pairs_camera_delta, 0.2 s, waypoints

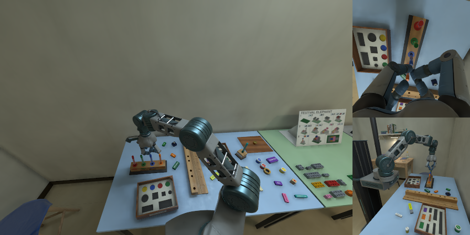R -168 214 739, 0 79 61, 47 -54 70, 0, tips 0 -8 157, 21 0 124, 0 9 157, -21 0 125. Base. Camera 1570, 0 -79 -61

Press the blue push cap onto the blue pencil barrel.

position x=+0 y=+5 z=+4 thumb thumb_x=+0 thumb_y=+1 thumb_z=+0 index index_x=+0 index_y=+0 index_z=+0 middle middle_x=+0 middle_y=-2 middle_z=-1 ring ring_x=-1 ring_y=+0 ring_z=+0 | base forward=+0 left=+0 turn_left=+0.0
